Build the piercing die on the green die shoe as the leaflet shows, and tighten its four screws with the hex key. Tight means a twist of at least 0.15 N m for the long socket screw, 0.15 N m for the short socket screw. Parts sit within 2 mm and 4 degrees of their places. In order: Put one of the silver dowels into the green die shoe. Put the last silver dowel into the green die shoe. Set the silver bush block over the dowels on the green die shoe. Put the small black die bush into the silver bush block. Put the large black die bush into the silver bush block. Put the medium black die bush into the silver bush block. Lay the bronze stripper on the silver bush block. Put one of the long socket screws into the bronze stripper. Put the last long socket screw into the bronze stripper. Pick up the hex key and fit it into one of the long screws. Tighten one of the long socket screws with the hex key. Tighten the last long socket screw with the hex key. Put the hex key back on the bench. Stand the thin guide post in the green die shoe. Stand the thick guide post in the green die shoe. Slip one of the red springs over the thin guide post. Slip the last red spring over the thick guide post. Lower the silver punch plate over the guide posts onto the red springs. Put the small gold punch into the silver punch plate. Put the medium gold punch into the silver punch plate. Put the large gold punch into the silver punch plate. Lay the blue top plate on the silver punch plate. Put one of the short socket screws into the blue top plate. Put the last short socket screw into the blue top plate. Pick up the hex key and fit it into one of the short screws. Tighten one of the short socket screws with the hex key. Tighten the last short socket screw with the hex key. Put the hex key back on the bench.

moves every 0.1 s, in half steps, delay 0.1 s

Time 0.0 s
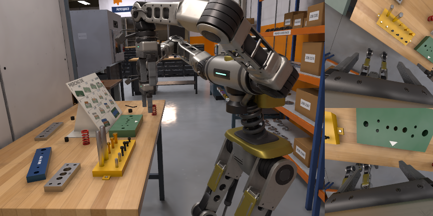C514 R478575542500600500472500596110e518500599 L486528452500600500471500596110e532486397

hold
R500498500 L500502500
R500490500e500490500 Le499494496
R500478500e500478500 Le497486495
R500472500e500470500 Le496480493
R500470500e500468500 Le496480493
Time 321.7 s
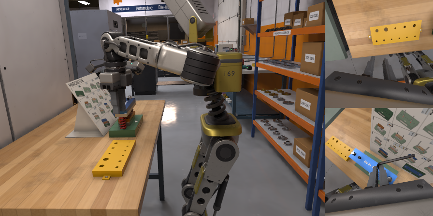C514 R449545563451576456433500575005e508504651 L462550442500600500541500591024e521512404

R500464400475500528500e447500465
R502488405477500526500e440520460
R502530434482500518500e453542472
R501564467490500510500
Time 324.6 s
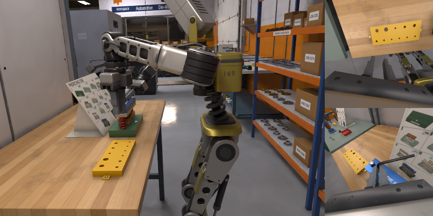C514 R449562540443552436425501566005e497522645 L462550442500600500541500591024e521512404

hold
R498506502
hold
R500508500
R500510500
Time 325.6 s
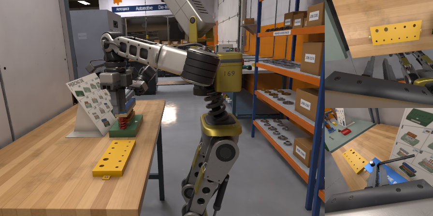C514 R449563540444552436425501566006e497523645 L462550442500600500541500591024e521512404

R500502500
hold
R506494507
R515484519e518476517
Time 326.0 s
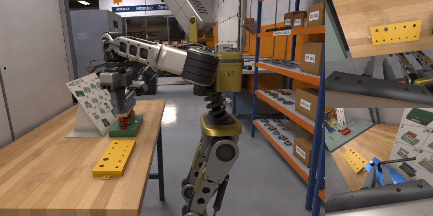C514 R450563541444552436425501566019e498523645 L462550442500600500541500591024e521512404

R519470522502500498500e523466520 Le500498502
R512456516501502496500e515462513 Le502496500
R501458506504506491481
R490476500510514481500
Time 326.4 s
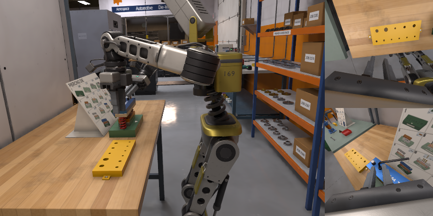C514 R452555544444555438427503568019e500514647 L462550442500600500541500591024e521512404

R485488497513518475500
R483496498514520472500
R483500498514522472500
R485502497515522474500
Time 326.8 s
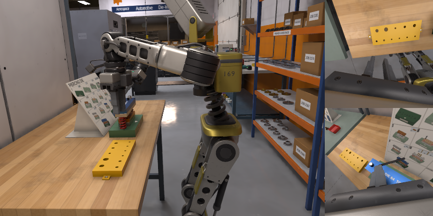C514 R449554544449571452439509579000e493505640 L462550442500600500541500591024e521512404

R485502497514520472500
R485502497512520473500
R485500497514522472500
R485500497514522472500
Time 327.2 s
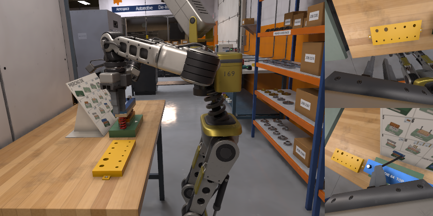C514 R446554543459585468454511588000e486500630 L462550442500600500541500591024e521512404

R487500497514520472500
R487500497515520474500e477480452
R487500497513522475500e479482451
R487500497512522473500
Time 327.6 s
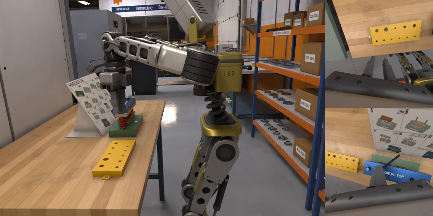C514 R443554542473595483471509595000e481496620 L462550442500600500541500591024e521512404

R487500499514520472500
R487498497514520472500
R489506496513520475500
R489518496513518477500
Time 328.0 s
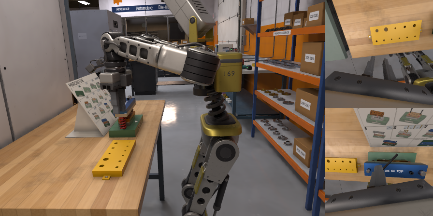C514 R440554542492600495487504599000e477496609 L462550442500600500541500591024e521512404

R491530498510514481500
R496536499
R500532500
hold
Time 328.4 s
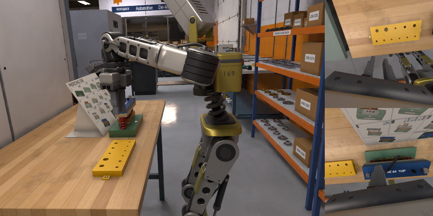C514 R439561541500600500494500600000e474500604 L462550442500600500541500591024e521512404

R500504500
hold
hold
R505500513
R510500525
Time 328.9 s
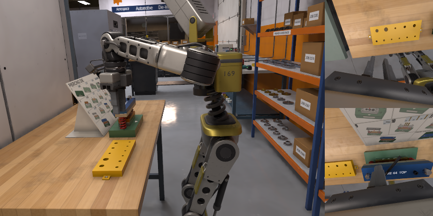C514 R439562542500600500494500600000e475500605 L462550442500600500541500591024e521512404

R517500531e511490532
R527500531
R541498526
R551500517
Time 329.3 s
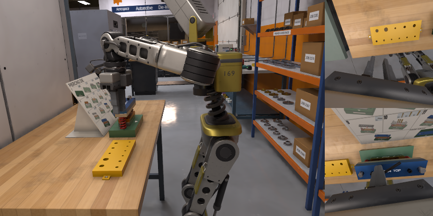C514 R444562548500600500494500600000e477498613 L462550442500600500541500591024e521512404

R553500501
R552500484
R544500468
R533500456
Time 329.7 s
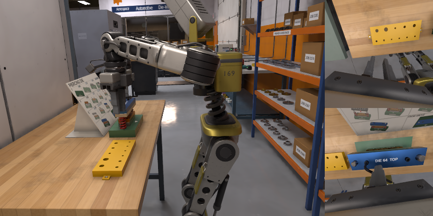C514 R455562547500600500494500600000e478497614 L462550442500600500541500591024e521512404

R517500449e488490456
R502500446
R486500448
R471500453
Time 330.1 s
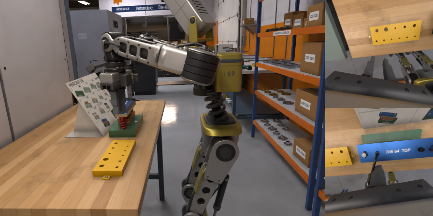C514 R458562536500600500494500600000e475496604 L462550442500600500541500591024e521512404

R458502466
R451500480
R446500498
R448500514
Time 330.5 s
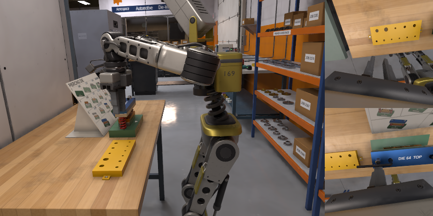C514 R449562530500600500494500600000e473499597 L462550442500600500541500591024e521512404

R454500531
R464500543
R480502549e508496535
R496502554
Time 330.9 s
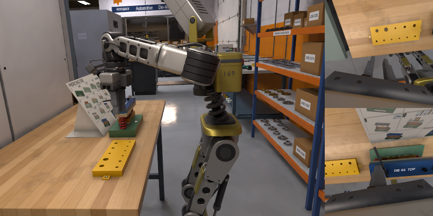C514 R440562537500600500494500600000e474500601 L462550442500600500541500591024e521512404

R512500553
R527498547
R540498534
R550500522
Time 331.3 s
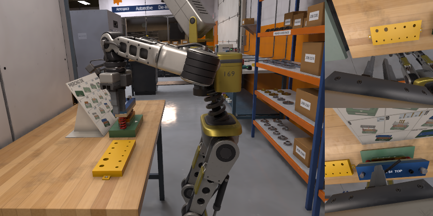C514 R443562547500600500494500600000e477499612 L462550442500600500541500591024e521512404

R552500505
R553500490e505486505
R547500473
R538500459
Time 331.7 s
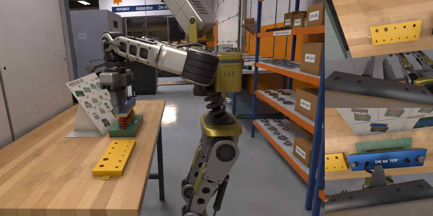C514 R454562548500600500494500600000e479496614 L462550442500600500541500591024e521512404

R522502450
R506500445
R490500447
R475500452
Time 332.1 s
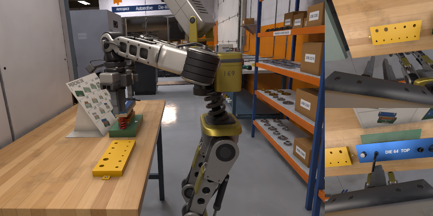C514 R458562537500600500494500600000e475497604 L462550442500600500541500591024e521512404

R461500464
R452500476
R447502493e495506479
R447500510e498504490
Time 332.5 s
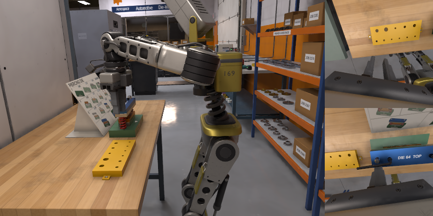C514 R449562530500600500494500600000e473499597 L462550442500600500541500591024e521512404

R452500525e499506506
R462500539e500508520
R474500549e505502534
R489500554e509496543
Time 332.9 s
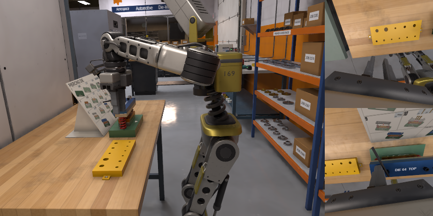C514 R440562536500600500494500600000e474500601 L462550442500600500541500591024e521512404

R508500554
R523500548
R537500539
R547500527
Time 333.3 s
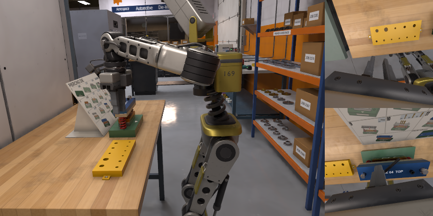C514 R443562547500600500494500600000e477499612 L462550442500600500541500591024e521512404

R553500509
R554500494
R548500477
R541500462
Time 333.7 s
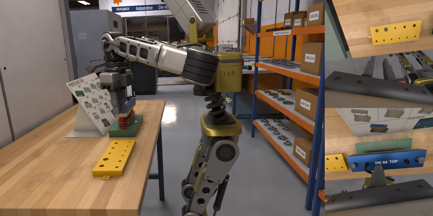C514 R454562548500600500494500600000e478497615 L462550442500600500541500591024e521512404

R528500451
R513500446e487490452
R494502446
R479500451
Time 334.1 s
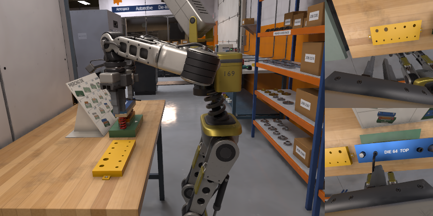C514 R458562538500600500494500600000e476496605 L462550442500600500541500591024e521512404

R465500461
R453500473
R446502489
R446502504
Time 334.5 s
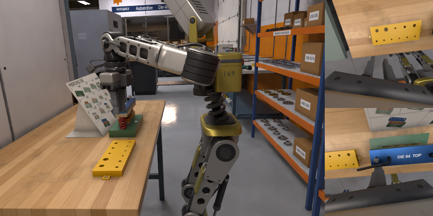C514 R450562530500600500494500600000e473499597 L462550442500600500541500591024e521512404

R451500521
R460500531
R475500524
hold
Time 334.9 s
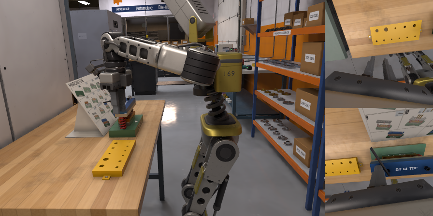C514 R440562535500600500494500600000e473501599 L462550442500600500541500591024e521512404

hold
hold
hold
hold
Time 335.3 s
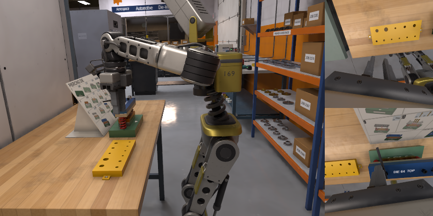C514 R440562535500600500494500600000e473501599 L462550442500600500541500591024e521512404

hold
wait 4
R497500523
R494500546e508494537
R504500554e513492548
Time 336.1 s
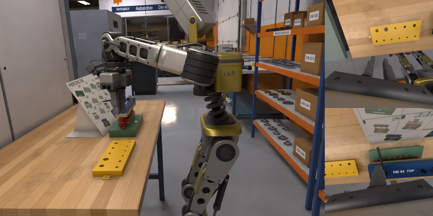C514 R440562538500600500494500600000e474500603 L462550441500600500541500591024e521512404

R519500549e515492550
R534500542
R544500531
R551500515
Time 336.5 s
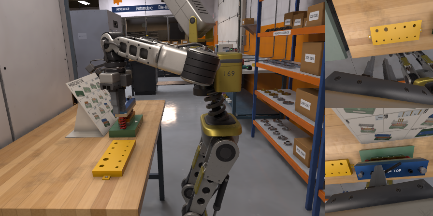C514 R445562548500600500494500600000e478498613 L462550442500600500541500591024e521512404

R555500498
R551500481
R544500466
R535500453
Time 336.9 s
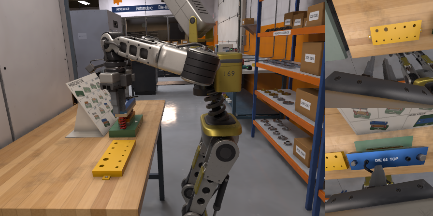C514 R455562547500600500494500600000e478497614 L462550442500600500541500591024e521512404

R525500445e488490454
R507502439e486494444
R488502437e485502440
R469502443e485508442
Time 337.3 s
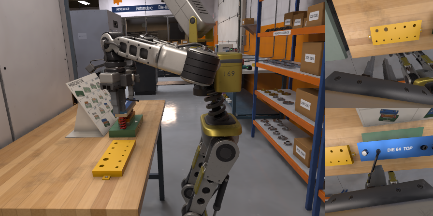C514 R459562535500600500494500600000e475496602 L462550442500600500541500591024e521512404

R451500454
R438500471
R433502486
R434502506
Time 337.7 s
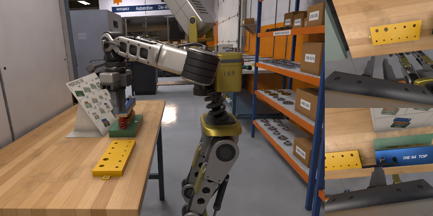C514 R448563526500600500494500600000e473500592 L462550442500600500541500591024e521512404

R439502522
R448500534
R456500542
R470500550e502498526
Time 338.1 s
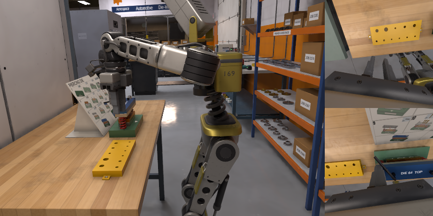C514 R436563531500600500494500600000e472502594 L462550442500600500541500591024e521512404

R483502551e506494536
R494500548
R502498545
R506498538
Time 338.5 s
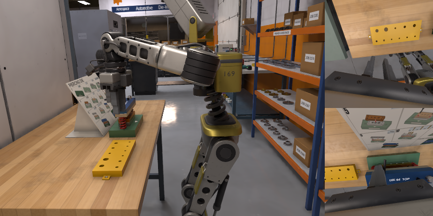C514 R433563542500600500494500600000e474501602 L462550442500600500541500591024e521512404

R509500533
R510500525
R508500519
R505500511
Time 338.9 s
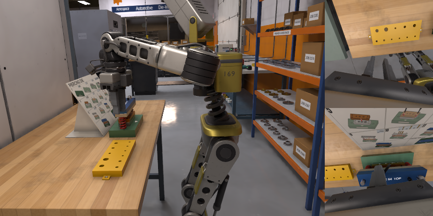C514 R435563547500600499493501600000e475501608 L462550441500600500541500591024e521512404

hold
hold
R493500495
R489498486
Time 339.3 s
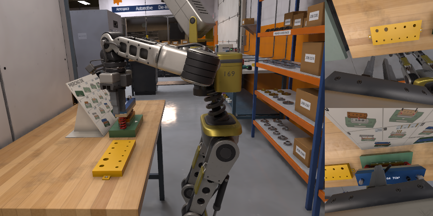C514 R435563548500600499494500600000e475501607 L462550441500600500541500591024e521512404

R492484483
R497470486500502500500
R507464492500512500500
R513470495500522500518e506474499
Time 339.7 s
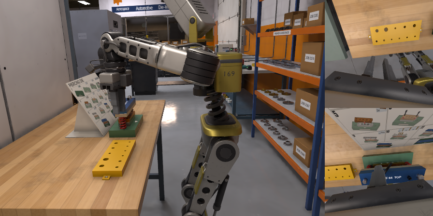C514 R434558545500600500495500600000e475499605 L462550442500600500541500591024e521512404

R519480494500530500500
R521492493500534500500
R523500493500536500500
R523502493500536500500
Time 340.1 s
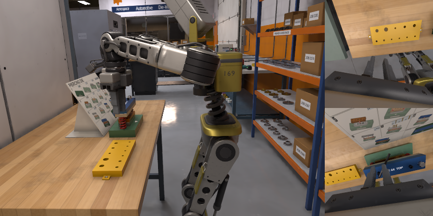C514 R438555544500600500518500598018e476496605 L462550442500600500541500591024e521512404

R521502493500534500500
R521502493500534500500
R523504493500534500500
R521504493500534500500e504490501
